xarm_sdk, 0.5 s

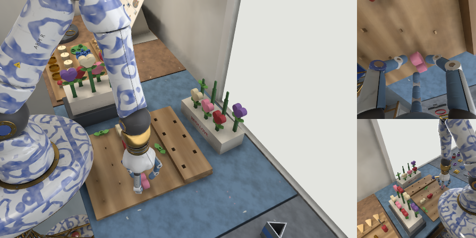R 317 -119 51, 0 0 -100, 40 -92 0, 45, tips 0 -31 147, 26 15 147, -26 15 147. Base. Camera 129 -568 792, 40 58 -71, 84 -54 4
arm.set_servo_cartesian([317.5, -118.9, 50.9, 179.8, -0.2, 23.5])
arm.set_gripper_position(266)
arm.move_thumb(0.0, -30.5, 146.7)
arm.move_index(26.2, 15.5, 147.0)
arm.move_middle(-26.0, 14.7, 146.6)
base.move(0.0, 0.0, 0.0)

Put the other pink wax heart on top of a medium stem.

arm.set_servo_cartesian([317.5, -118.5, 44.9, 179.8, -0.3, 23.6])
arm.set_gripper_position(220)
arm.move_thumb(0.0, -26.0, 146.4)
arm.move_index(21.7, 12.9, 146.6)
arm.move_middle(-21.8, 12.5, 146.4)
